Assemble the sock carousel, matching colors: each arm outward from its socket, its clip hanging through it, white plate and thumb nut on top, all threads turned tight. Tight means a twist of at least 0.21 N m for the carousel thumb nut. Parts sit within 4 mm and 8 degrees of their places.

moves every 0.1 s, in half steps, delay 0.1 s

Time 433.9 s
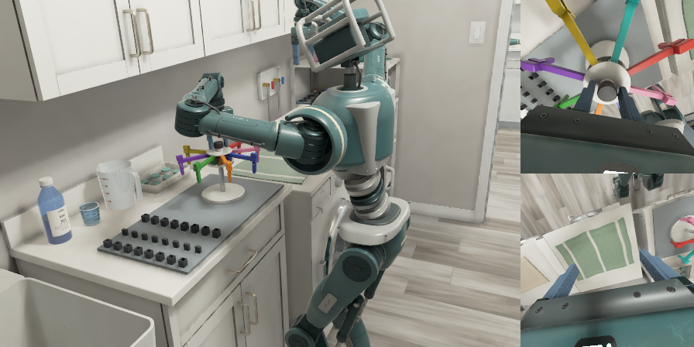C522 R534573690500600500447500415110e601552688 L454627614500600500592500540041e447580540

L500500500500392500500
L500500500500380500500e505482498
L500500500500378500500
L500500500500378500500e505482498
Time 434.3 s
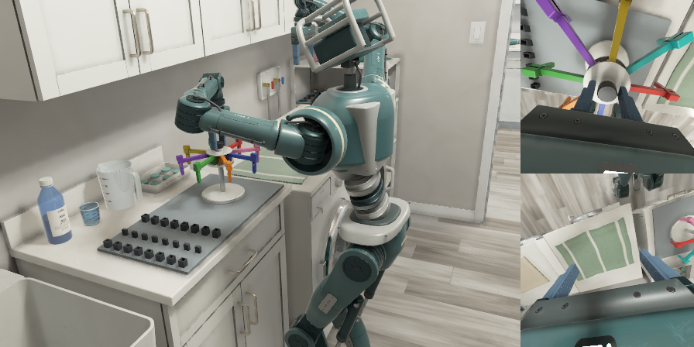C522 R534573691500600500447500415110e601553688 L454627614500600500538500592041e448578539

L500500500500378500500
L500500500501380498500e506480496
L501500498501378498500
L500500500500378500500
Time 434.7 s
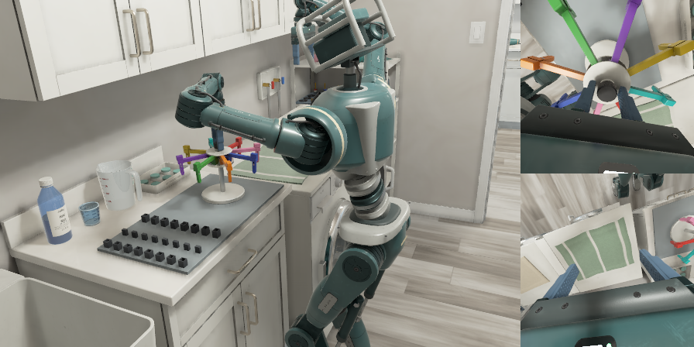C522 R534572690500600500447500415110e601552688 L454627614500600500453500588041e449574539

L502500501498378499500e508480501
L502500501498378499500
L500500500500378500500e510476498
L500500500500378500500
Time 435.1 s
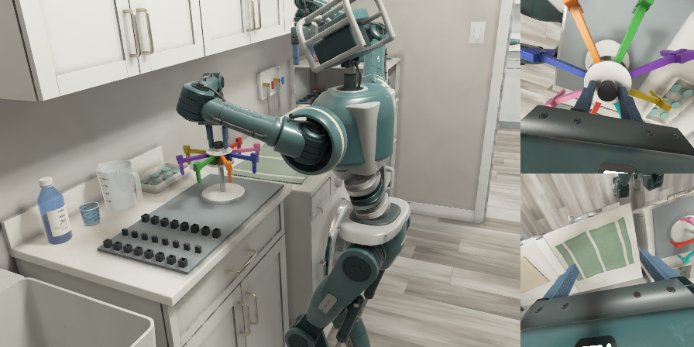C522 R534573691500600500447500415110e601553688 L454627614500600500402500519041e451570539

L500500500500380500500e511476500
L500500500500378500500
L500500500500378500500e513476501
L500500500501380498500
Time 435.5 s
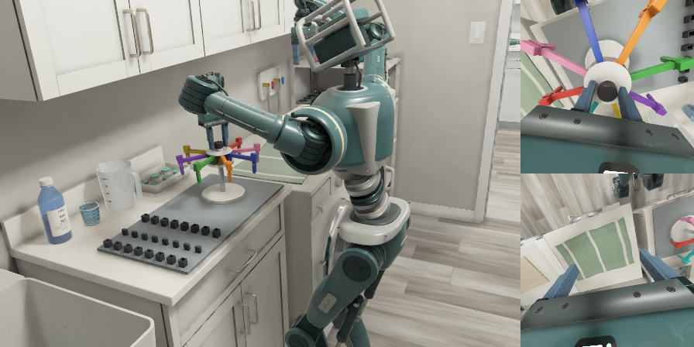C522 R534573691500600500447500415110e601552688 L454627614500600500423500436041e453565539

L500500500501378498500e514474502
L500500500500378500500
L500500500500378500500e519470506
L502500501500378500500
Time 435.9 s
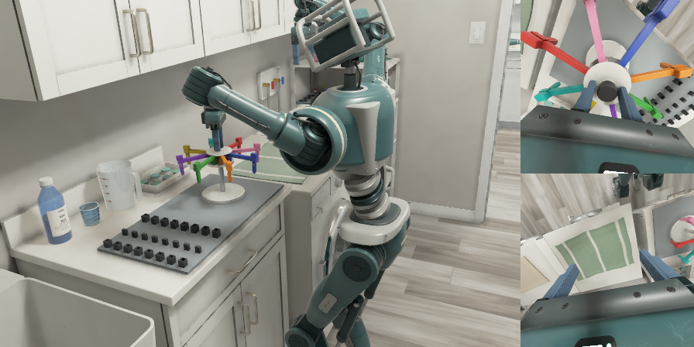C522 R534573690500600500447500415110e601552688 L454627614500600500500500400041e456560540

L500500500500380500500
L500500500498380499500e523470508
L500500500498382499500
L500498500500402500500
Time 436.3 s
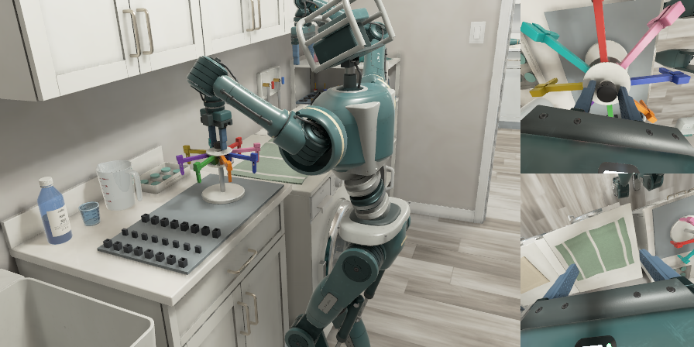C522 R534573690500600500447500415110e601553688 L454627614500600499577500436041e460554541

L500500500500428500460
L500500500500462500500e512486503
L500500500500488500500
hold
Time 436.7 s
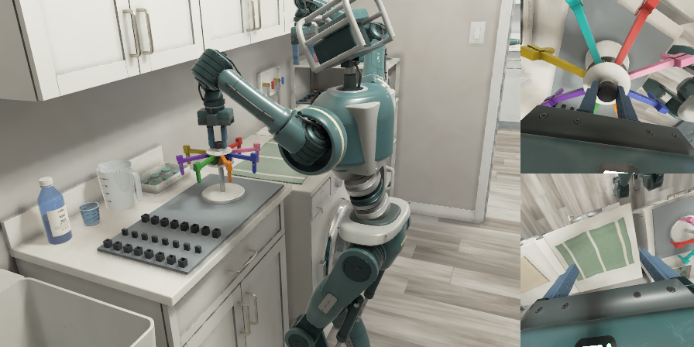C522 R534572690500600500447500415110e601552688 L454627614500600500597500475031e463550543

L503500499500504500500
L503500499500524500500
L503500499500552500500
L501500498500584500500
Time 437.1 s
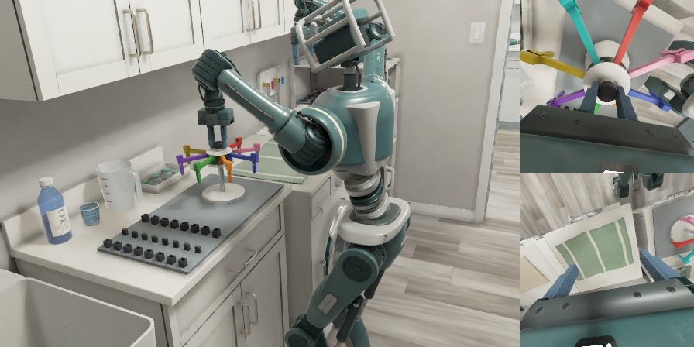C522 R534573691500600500447500415110e601553688 L454627614500600500593500464030e463550543

L501500498500608500500e478526490
L500500500502620501500
L500500500502622501500e480528491
L500500500502622501500
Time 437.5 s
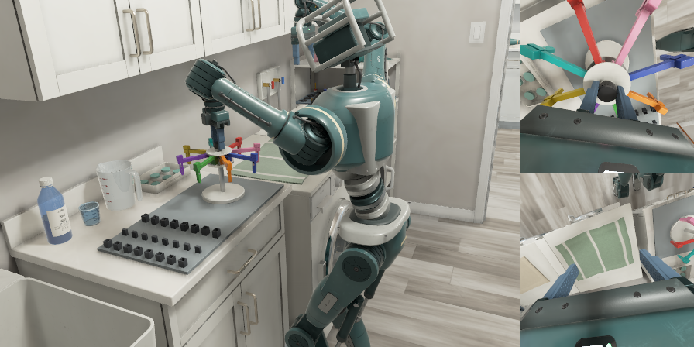C522 R534573691500600500447500415110e601552688 L454627614500600499542500409030e458556541

L500500500502622501500e484526493
L500500500502622501500
L500500500503622499500e485526495
L500500500503622499500
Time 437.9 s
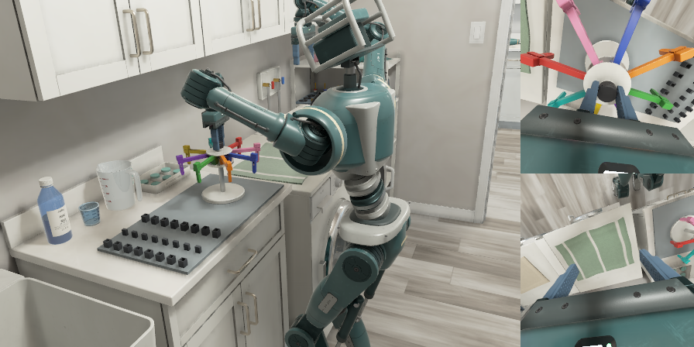C522 R534573691500600500447500415110e601553688 L454627614500600499456499410030e455562540

L499500502503622499500e486524496
L499500502501622498500
L499500502501622498500e490522498
L499500502501622498500
